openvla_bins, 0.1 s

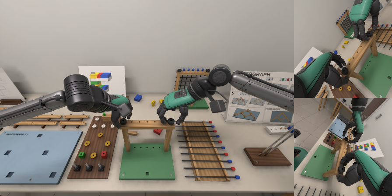R 91 84 460, 1 77 64, -98 -12 15, 35, tips 15 21 124, 24 71 125, 6 72 126, -10 41 64, -22 39 56. L -90 83 459, 0 77 64, -42 58 -70, 35, tips 15 -22 124, 24 -72 126, 6 -72 125, -10 -40 63, -22 -40 57. Base. Head 0 35. Camera 1355, 0 -77 -64

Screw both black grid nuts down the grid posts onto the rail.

128 128 128 128 101 106 93 128 128 128 127 128 128 128 128 128 128 128 128 128 128 128 128 129 128 128 105 110 92 128 128 128 128 128 128 128 128 128 128 128 128 128 128 128 128 128 128 128 128
